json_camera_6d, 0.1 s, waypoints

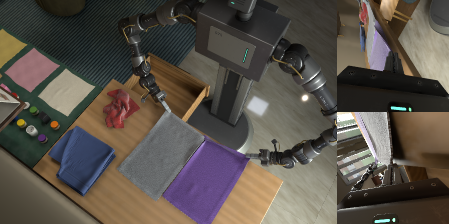R 1 -8 1851, 58 81 11, -25 4 97, 3. L 425 234 1717, -82 1 57, 50 46 73, 3. Base. Camera 2482, -3 -45 -89
{"right": {"position": [0.001, -0.008, 1.851], "rotation": [-0.778, 0.588, -0.221, -0.245, 0.039, 0.969], "gripper": 0.003}, "left": {"position": [0.425, 0.234, 1.717], "rotation": [0.258, -0.886, 0.385, 0.504, 0.463, 0.729], "gripper": 0.003}, "base": [0.000, 0.000, 0.000]}

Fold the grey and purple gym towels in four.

{"right": {"position": [0.004, -0.013, 1.859], "rotation": [-0.780, 0.587, -0.215, -0.239, 0.038, 0.970], "gripper": 0.000}, "left": {"position": [0.429, 0.231, 1.723], "rotation": [0.257, -0.885, 0.388, 0.504, 0.466, 0.727], "gripper": 0.000}, "base": [0.000, 0.000, 0.000]}
